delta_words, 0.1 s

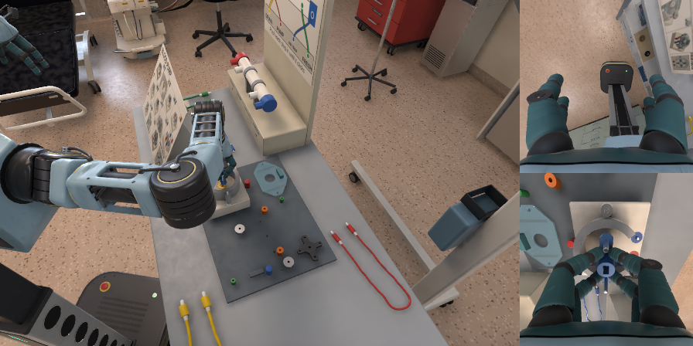R -123 719 591, 1 100 0, -93 1 -38, 4, tips 19 -10 130, 19 10 130, -19 10 130, -19 -10 130. L -694 492 802, 0 100 0, 99 0 -16, 112, tips 19 66 131, 19 -66 131, -19 -66 131, -19 66 131. Base. Camera 848, 0 78 63, 100 0 0

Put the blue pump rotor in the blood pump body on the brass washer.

R down 8 near 1 close 4t499510495i500484492m500484492r500514493 L right 0 tipaway 0 B500500500
